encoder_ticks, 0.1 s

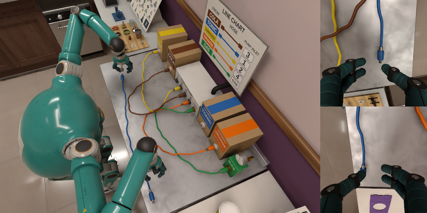R joints 108 118 -64 139 107 -96 42, 320 -380 99, 1 -19 -98, 99 10 -1, 30, tips 0 -24 146, 12 23 146, -12 23 147. L joints 152 92 -108 136 107 -90 53, 368 275 101, 5 20 -98, -96 28 1, 30, tips 0 24 145, 12 -23 146, -12 -23 147. Torso joints 373. Base. Camera 263 -603 995, 20 51 -83, 93 -36 0
3275,3391,1319,3633,3266,950,2531,30,0,-24,146,12,23,146,-12,23,147,3778,3092,818,3598,3263,1021,2651,30,0,24,145,12,-23,146,-12,-23,147,373,0,0,2048

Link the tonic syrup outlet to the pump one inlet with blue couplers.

3270,3483,1256,3641,3244,973,2531,30,0,-24,146,12,22,147,-12,23,147,3771,3108,808,3640,3257,1022,2753,30,0,23,146,12,-22,147,-12,-23,147,373,0,0,2048
